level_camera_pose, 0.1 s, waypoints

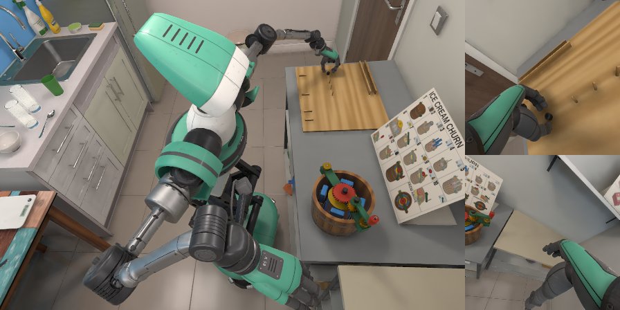R 22 573 126, 0 100 0, 94 0 -33, 96, tips 15 -12 123, 21 106 124, 4 106 125, -13 107 122, -28 104 102. L 404 966 1250, 1 100 0, -100 1 7, 30, tips 14 -24 125, 24 -69 126, 6 -69 125, -10 -40 66, -21 -39 60. Base. Camera 1004, -10 80 60, 99 13 0
R505643282500600500594500467096t500500500i500500500m500500500r500500500l500500500 L601741563501600500400501507030t500500500i500500500m500500500r500500500l500500500 B500500500

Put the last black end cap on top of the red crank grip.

R505643282500600500595500468096 L601744563501600500400501508030m500501500r500499499
